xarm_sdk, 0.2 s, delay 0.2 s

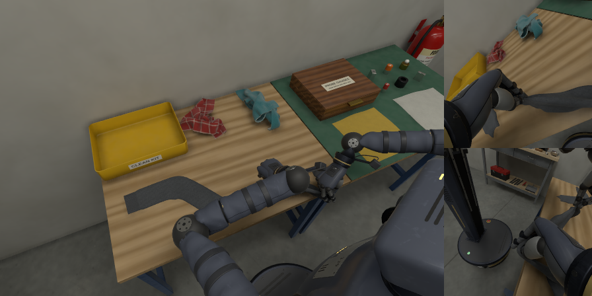R 258 -263 13, -40 7 -91, 11 99 3, 0, tips -4 44 120, 21 40 122, 7 51 127, -10 43 56, -22 42 51. L 424 -106 87, 2 -1 -100, -97 23 -2, 0, tips 14 -39 125, 23 -49 125, 4 -42 122, -10 -43 56, -22 -42 51. Base. Camera 163 277 875, 49 -33 -81, -58 -82 -1
right.set_servo_cartesian([257.7, -263.1, 13.3, 178.1, -23.9, 174.5])
right.set_gripper_position(0)
right.move_thumb(-3.8, 44.4, 120.1)
right.move_index(20.8, 39.9, 121.7)
right.move_middle(7.5, 50.6, 127.4)
right.move_ring(-10.1, 42.7, 55.8)
right.move_little(-21.7, 41.5, 50.9)
left.set_servo_cartesian([424.0, -106.1, 86.9, -178.9, -0.2, -103.5])
left.set_gripper_position(0)
left.move_thumb(13.7, -38.7, 125.0)
left.move_index(23.2, -48.6, 125.1)
left.move_middle(4.2, -42.0, 122.4)
left.move_ring(-10.1, -42.7, 55.6)
left.move_little(-22.1, -42.0, 50.6)
base.move(0.0, 0.0, 0.0)

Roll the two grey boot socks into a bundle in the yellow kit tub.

right.set_servo_cartesian([246.7, -261.1, 11.8, 177.8, -24.8, 174.6])
right.move_thumb(16.0, 58.3, 117.5)
right.move_index(21.3, 40.4, 122.0)
right.move_middle(5.1, 38.0, 120.5)
right.move_ring(-10.1, 42.8, 55.6)
right.move_little(-21.0, 40.7, 51.6)
left.set_servo_cartesian([419.9, -106.2, 86.9, -178.8, -0.2, -103.5])
left.move_thumb(17.2, -61.6, 116.0)
left.move_index(20.2, -38.2, 120.6)
left.move_middle(4.9, -36.7, 119.6)
left.move_ring(-10.6, -42.4, 56.0)
left.move_little(-21.7, -42.0, 50.6)
base.move(0.1, 0.0, 0.0)
